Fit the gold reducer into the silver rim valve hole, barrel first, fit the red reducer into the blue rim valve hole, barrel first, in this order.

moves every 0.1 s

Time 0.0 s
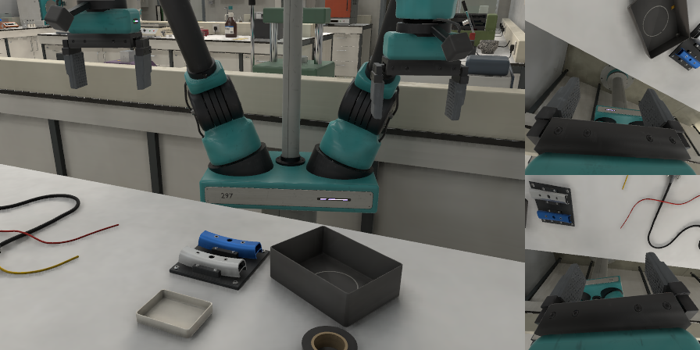C521 R437537434499600499401499510094 L549543415499600499401499511094

L500500500500500500460
L498502499500501500460
L495504496500504500460
L490508491500508500460
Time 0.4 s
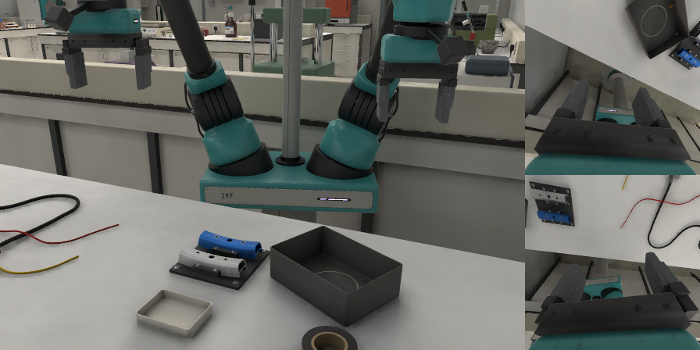C521 R437537434499600500401499510094 L548545414499600500401499515066

L485513487500512500460
L481517484500514500462
L479518483500516500500
L478519482500517500500
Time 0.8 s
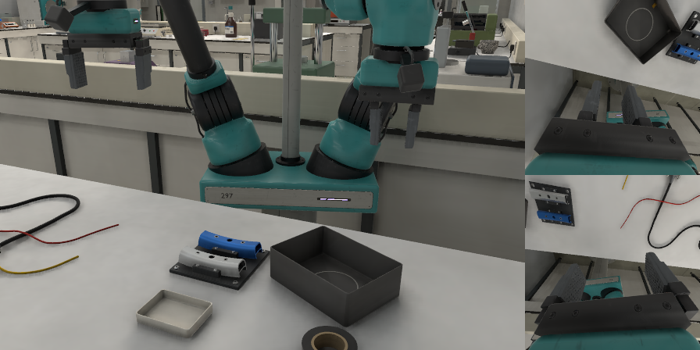C521 R437537434499600500401499510094 L539552407500600500407500537030

L479518482500517500500
L478519481500517500500
L478519482500517500500
L479519482500517500500
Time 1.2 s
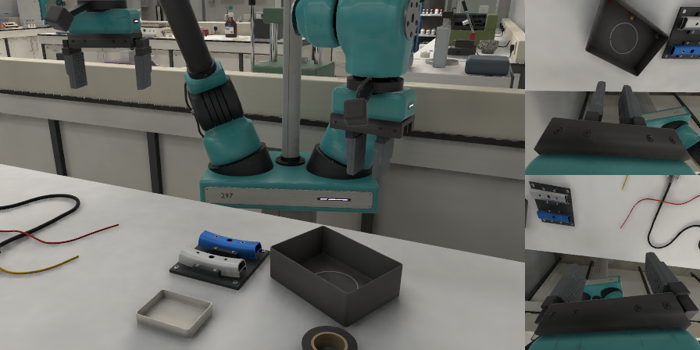C521 R437537434499600500401499510094 L530559400500600500418500557024

L478519481500517500500
L478521482500515500500
L478524482499514500500
L481525484499511500500
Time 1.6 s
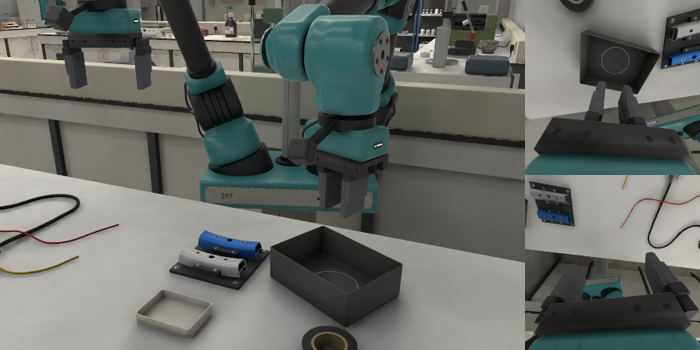C521 R437537434499600499401499510094 L521569392500600500434500575024

L486524488500506500500
L491519492500502500500
L495512495
L497506498
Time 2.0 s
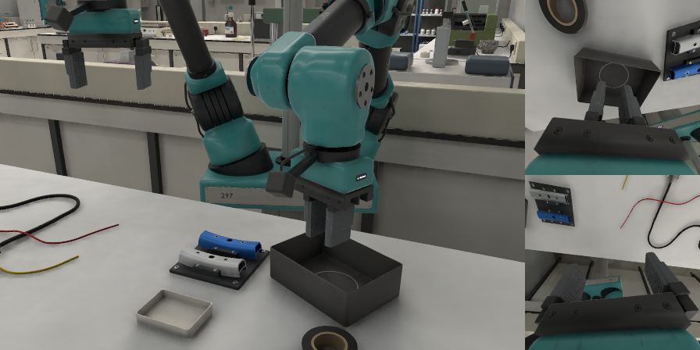C521 R437537434499600500401499510094 L516577388500600500438500579024

hold
hold
hold
hold
L499505502
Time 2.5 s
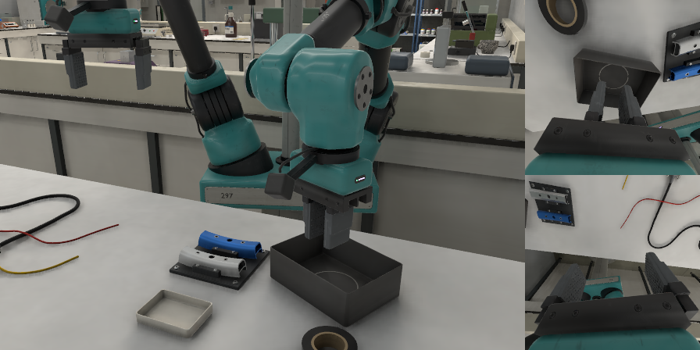C521 R437537434499600500401499510094 L516578388500600500438500579024

L498511503
L496520504500501500500
L495527504
L495529502
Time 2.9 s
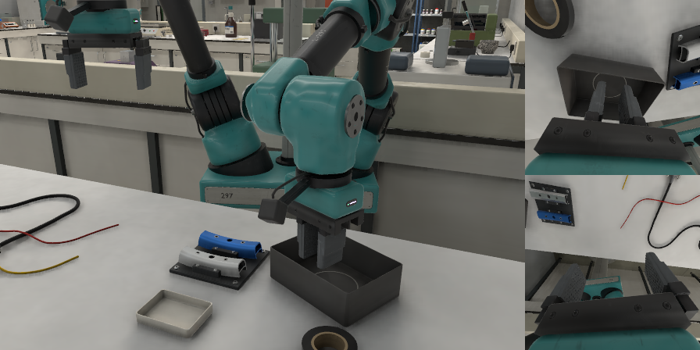C521 R437537434499600500401499510094 L514587389500600500439500579024

L497527500
L498522499
L498514498
L499509499
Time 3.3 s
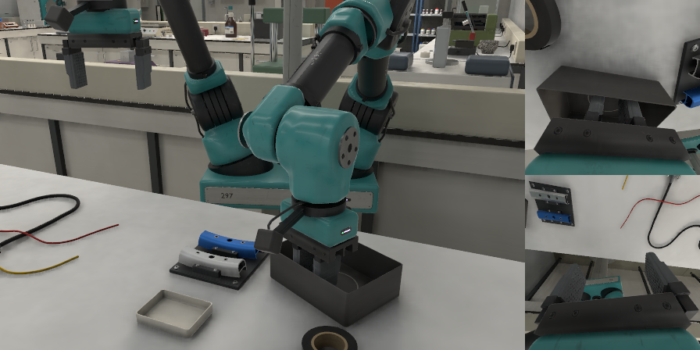C521 R437537434499600500401499510094 L513596389500600500439500579024

L500506499
L501503499
L501501498
L502502498
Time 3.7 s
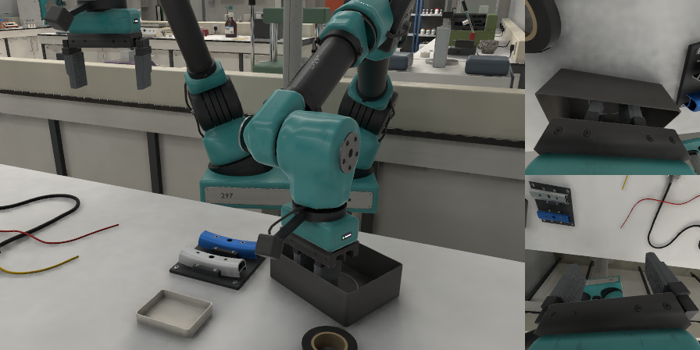C521 R437537434499600500401499510094 L513596388500600500439500579024

L502502498
L502502498
L502501497
L502500497
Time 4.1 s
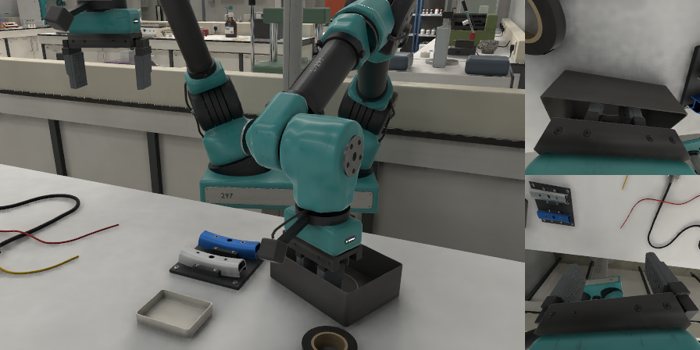C521 R437537434499600500401499510094 L514597387500600500439500579024

L502500497
hold
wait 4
L500501500
L500502500500500500494
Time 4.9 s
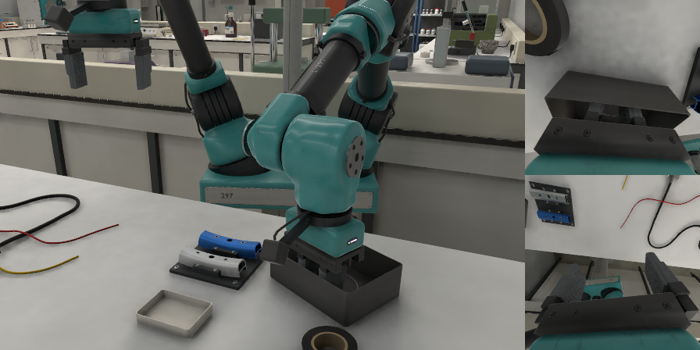C521 R437537434499600500401499510094 L514597386500600500439500579024

hold
L500500500500500500494
hold
L500500500500500500495
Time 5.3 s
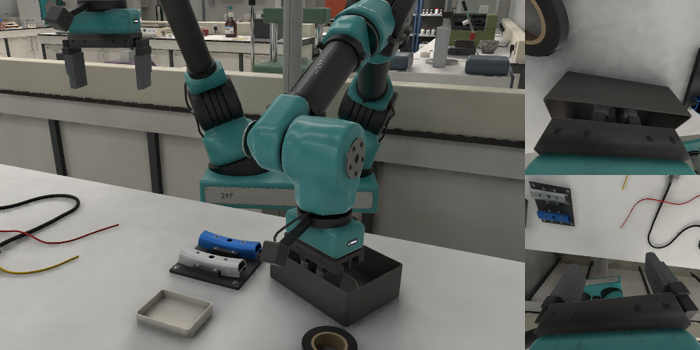C521 R437537434499600500401499510094 L515598386500600500439500579013

hold
L500500500500500500497
hold
hold
hold
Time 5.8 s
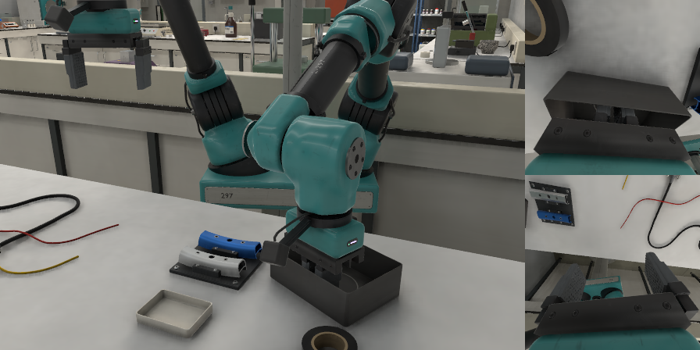C521 R437537434499600500401499510094 L515598386500600500439500579009

L501494500
L502485501
L503472502
L503464504
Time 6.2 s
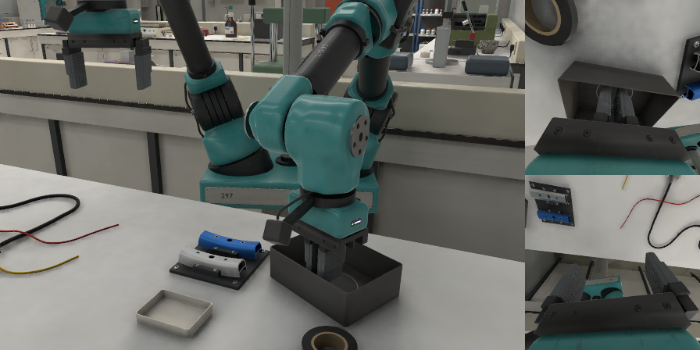C521 R437537434499600500401499510094 L516589387500600500439500579009

L498461506
L491468508500499500500
L478479513500498500500
L466490517500498500500
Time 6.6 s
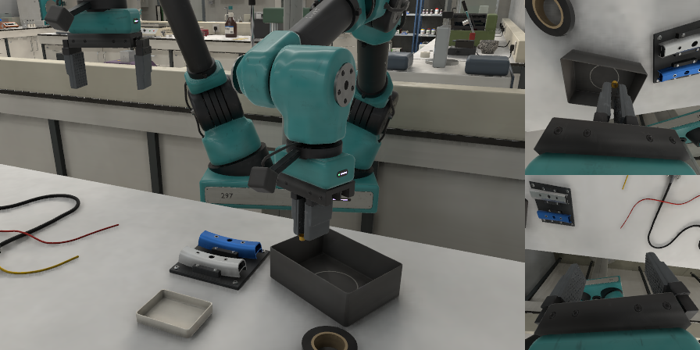C521 R437537434499600500401499510094 L509577392500600500437500578009

L458496519500498500500
L457498519500497500500
L457498519500497500500
L461498518500498500500
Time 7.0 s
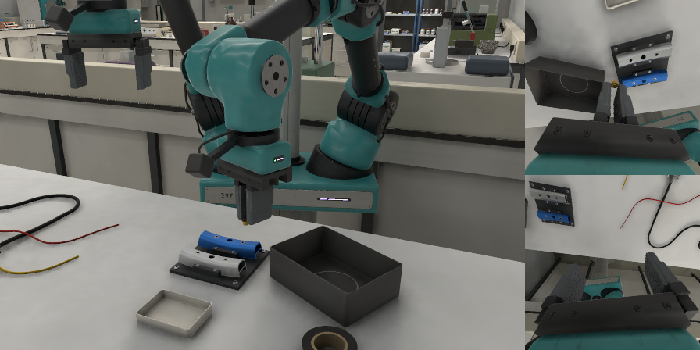C521 R437537434499600500401499510094 L490575401500600499434501575009

L468499515501498500500
L474499512
L482500508500499500500
L489500505
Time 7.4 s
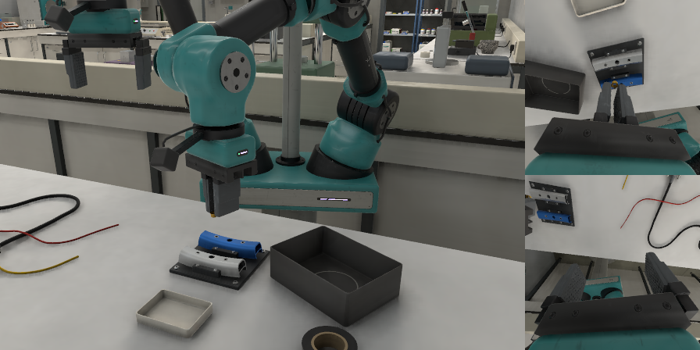C521 R437537434499600500401499510094 L480575406501600500433500574009

L495500502
L499499500500500501500
L500500500
hold
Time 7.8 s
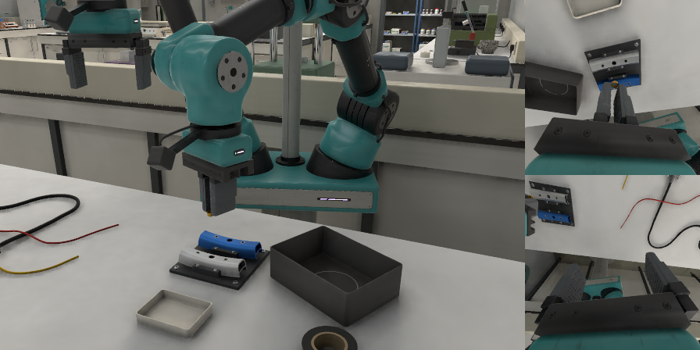C521 R437537434499600500401499510094 L479575406500600500433500574009

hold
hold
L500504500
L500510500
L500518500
